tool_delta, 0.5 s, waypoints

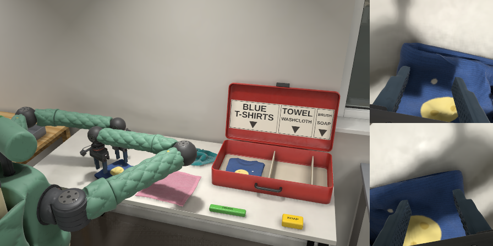R -476 1083 1651, 0 100 -1, -76 1 66, 56. L -383 1085 1756, 0 100 0, 75 -1 -66, 56. Base. Camera 1146, -1 44 90, 100 3 0

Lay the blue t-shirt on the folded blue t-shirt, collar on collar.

R500504535500499500500 L502494534500500500500 B500500500
